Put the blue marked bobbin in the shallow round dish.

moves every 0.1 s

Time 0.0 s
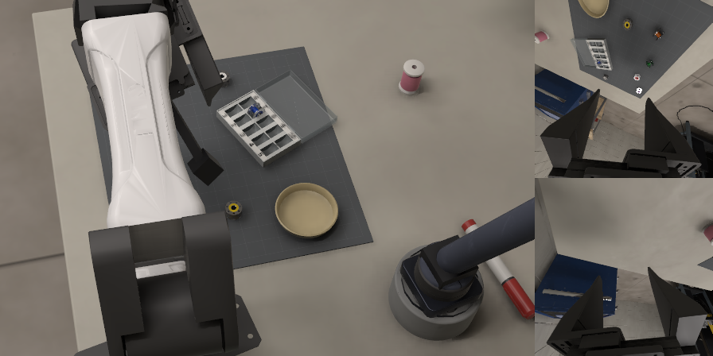C556 R595702473473589536430507429075 L485690397510588546411528465075

L500500500500500500487
L507504508500509502500
L517511519499522506486
L528520533499535510500
L534525545500543512487
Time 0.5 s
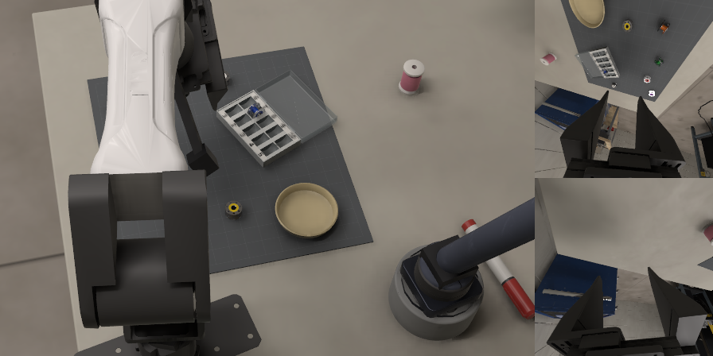C556 R595702473473589536430507429075 L491695404516590540403521490037

L538529552502547512500
L541533554503548511487
L539538549503548511500
L535541543503546510500
L527539532503543508500
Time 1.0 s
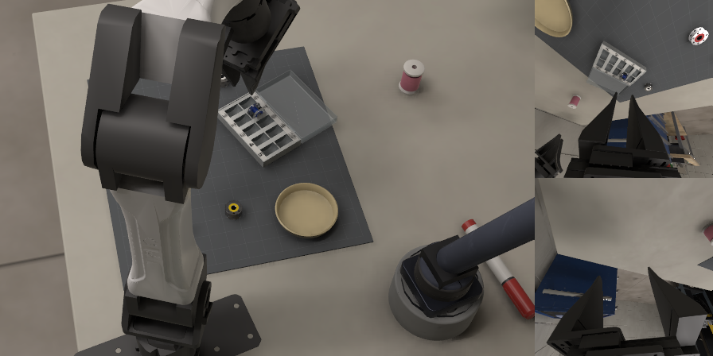C556 R595702473473589536430507429075 L506711424525593528417505556022

L519535521503538507500
L511525512502529504500
L507513508
hold
L504502503501503500500
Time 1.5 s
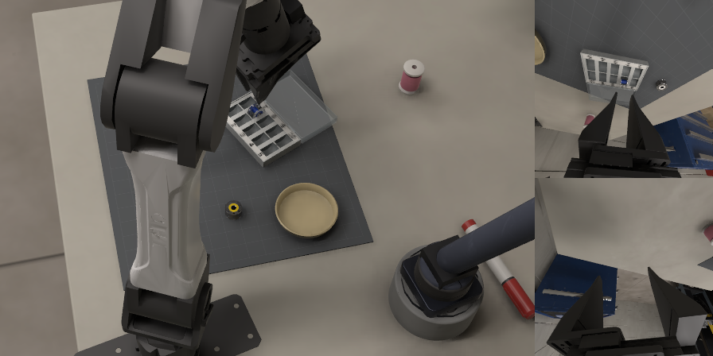C556 R595702473473589536430507429075 L508719428527594521438500578022

hold
hold
L502505501
L502511499499500499500
L502517497
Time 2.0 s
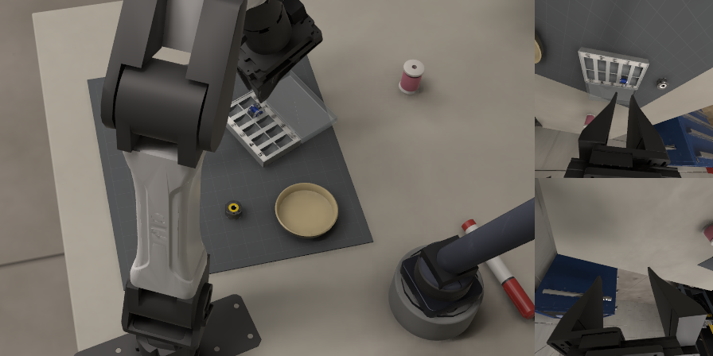C556 R595702473473589536430507429075 L509720428527594522438500579022

L502521495497499500500
L500521495
L500519497
L500516498
L500512499
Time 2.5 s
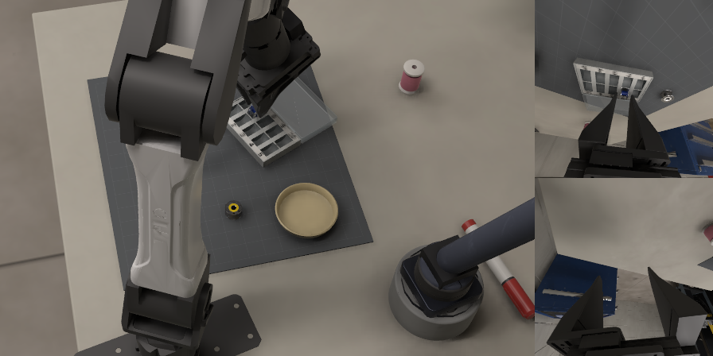C556 R595702473473589536430507429075 L509726428527594521437501578022

L500509499
hold
hold
L500506498499500499497
hold
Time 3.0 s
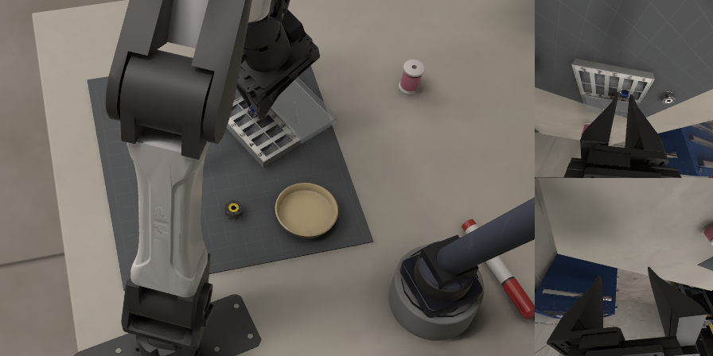C556 R595702473473589536430507429075 L509727428528594521437501578019

L500505498499500500497
hold
L499505499500500500497
hold
L499505500500500501497
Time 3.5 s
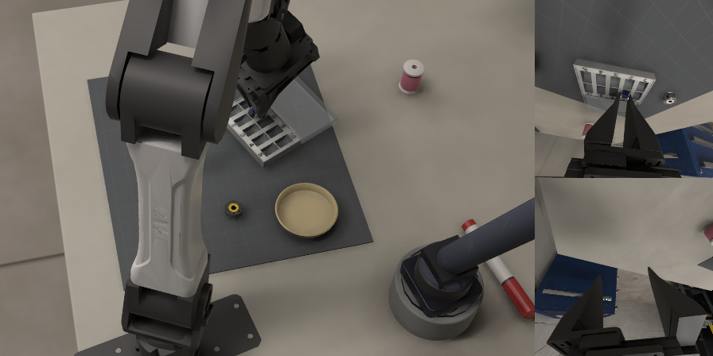C556 R595702473473589536430507429075 L509727427528594521437502578011

hold
L498506499499500501497
hold
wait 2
L499492501
L500480501
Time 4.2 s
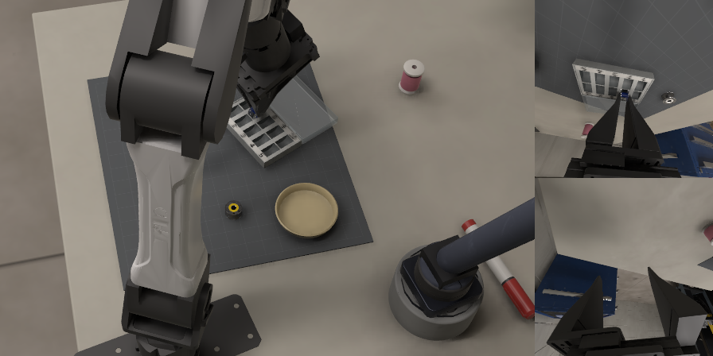C556 R595702473473589536430507429075 L509726427528594520437502578011

L504469492499498501500
L508464480501495500500
L515467463502493501500
L520475451502492501500
L521490439499492501500
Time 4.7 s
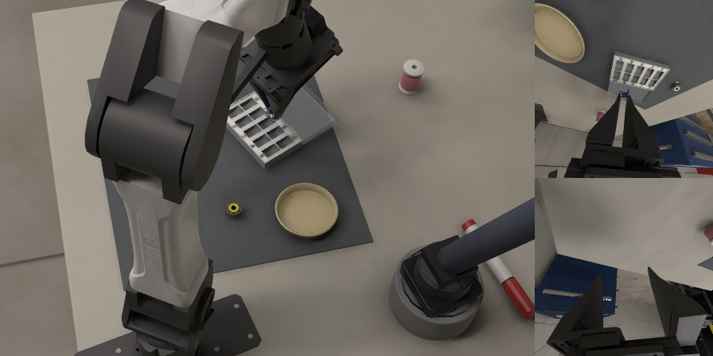C556 R595702473473589536430507429075 L515714415526594523432501573011

L520500435498492502500
L518506438498492502500
L516508446498493502500
L512512458499494502500
L509515472500495502500
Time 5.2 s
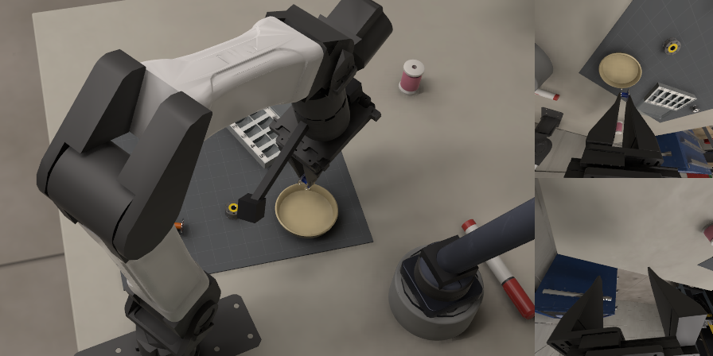C556 R595702473473589536430507429075 L524717393521595522425502566011

L505512484
L502507493
hold
hold
L499511499
